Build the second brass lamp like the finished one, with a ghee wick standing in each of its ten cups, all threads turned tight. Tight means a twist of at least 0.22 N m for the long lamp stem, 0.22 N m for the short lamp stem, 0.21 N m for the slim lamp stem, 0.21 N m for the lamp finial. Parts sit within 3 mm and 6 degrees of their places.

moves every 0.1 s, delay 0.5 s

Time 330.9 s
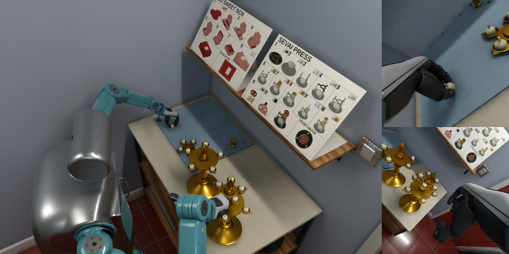C546 R517738375500600500578500563031t516515607i516578607m506543574e491733301 L472836580500600500411500454017t515471624i524439626m507439625e404744537

L500495500t501495499
L500493500
L500493500t500495499
L500493499
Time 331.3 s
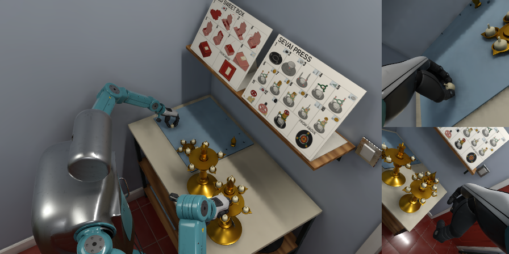C546 R517738375500600500578500563031t516515607i516578607m506543574e491733301 L472836580500600500411500454015t515470624i524439626m507440625e404744537

L501492499
L501491498500501500500
L502490496
L505485490500503500500
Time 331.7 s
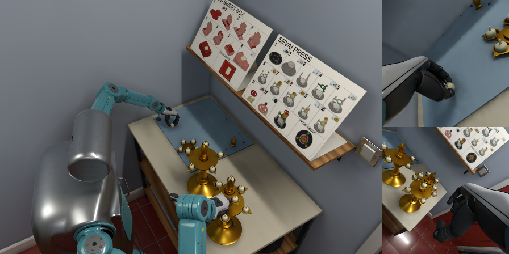C546 R517738375500600500578500563031t516515607i516578607m506543574e491733301 L472833580500600500411500454015t515470624i524440626m506440625e403742537

L508478483500505500500
L512476473500507500500
L516480463499510500500
L520488456499512500500
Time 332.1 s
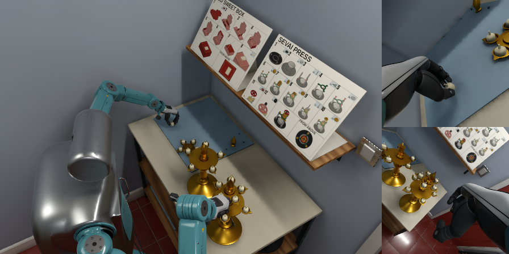C546 R517738375500600500578500563031t516515607i516578607m506543574e491733301 L472829580500600500411500455015t515470625i524440626m506441625e401740538

L522496453500513500500
L522502452500514500500
L522506452499514500500e515502501
L521509452499513500500e521501501
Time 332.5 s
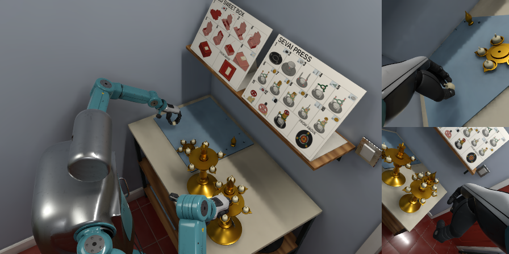C546 R517738375500600500578500563031t516515607i516578607m506543574e491733301 L477821569500600500407500464015t515470625i524440626m506441625e396737538

L522510453500513500500t499494498e522503500
L519512457500512500500
L516513463499510500500
L511513474499507500500
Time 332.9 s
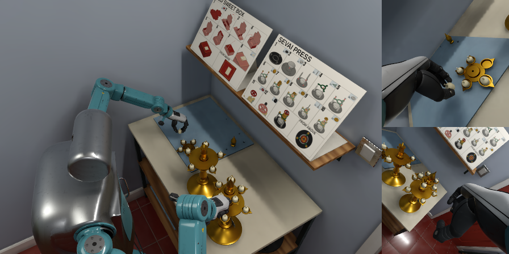C546 R517738375500600500578500563031t516515607i516578607m506543574e491733301 L486821549500600500401500483015t515470625i524440626m506441625e400737538

L506514486500504500500
L502511494
L501505498
hold
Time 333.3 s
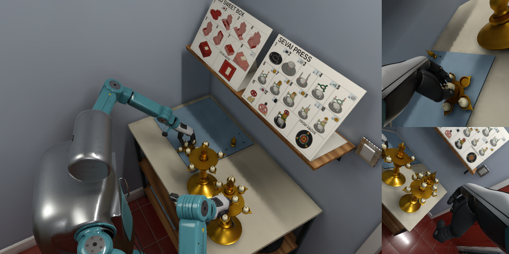C546 R517738375500600500578500563031t516515607i516578607m506543574e491733301 L494825530500600500400500500015t514470624i524440626m506440625e409739538

hold
hold
hold
L500500501
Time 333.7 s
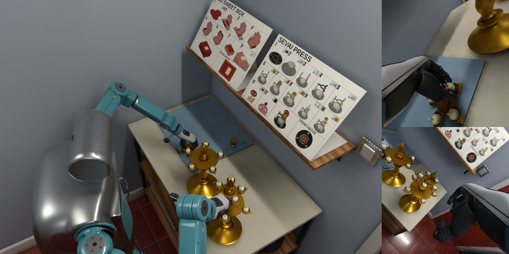C546 R517738375500600500578500563031t516515607i516578607m506543574e491733301 L496830526500600500400500504015t514470624i524440626m506440625e413741537

hold
L500500501
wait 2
L501503501498500499500t501495499m501502499
L503507502496500499500t501496499
L503509501i500502499
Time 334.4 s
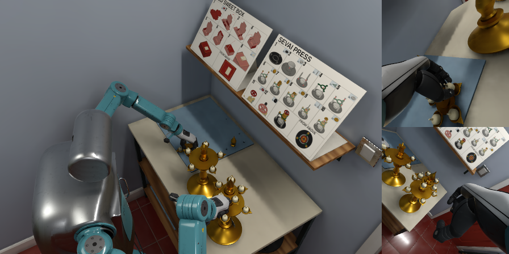C546 R517738375500600500578500563031t516515607i516578607m506543574e491733301 L496830527500600500400500504015t514470624i524440626m506440625e413741537

L503507501
L500507500499500500500
L500505500
hold
